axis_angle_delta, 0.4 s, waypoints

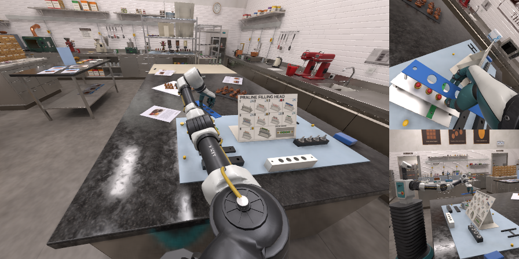R 376 -754 207, 1 0 -100, -49 -87 0, 39, tips 15 19 124, 24 73 126, 7 73 125, -10 43 56, -22 42 51. Base. Head -58 34. Camera 55 -79 564, 41 -70 -58, -85 -53 3

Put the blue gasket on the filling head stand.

position: 0.4 -0.6 -0.5; rotation: 0.87 0.48 -0.05 0.3; gripper: 2.4; thumb: 0.1 1.8 -0.4; index: -0.1 -0.9 -0.2; middle: 0.0 -0.9 -0.2; ring: 0.0 0.0 0.0; little: 0.0 0.0 0.0
base: 1.1 -1.6 0.2
